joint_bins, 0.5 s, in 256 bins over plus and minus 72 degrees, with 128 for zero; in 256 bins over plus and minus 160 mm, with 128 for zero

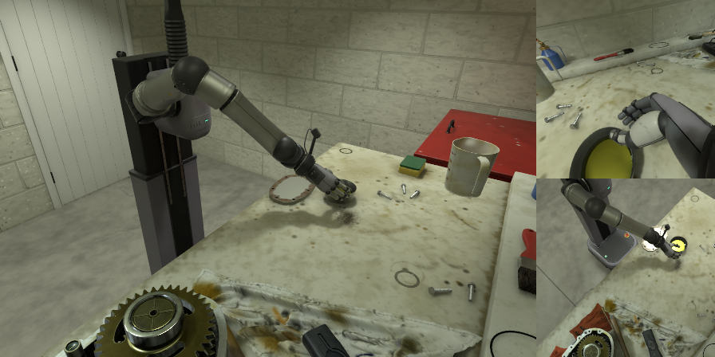R joints 121 11 29 90 22 21 23, 651 16 58, 37 73 -57, 83 -54 -16, 20, tips 13 23 105, 17 55 105, 3 56 105, -10 56 102. Torso joints 763. Camera 957 -776 526, -51 72 -47, 81 58 0

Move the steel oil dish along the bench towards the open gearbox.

139 113 113 126 144 112 125 63 128 128 128 128 128 128 128 128 128 128 128 128 128
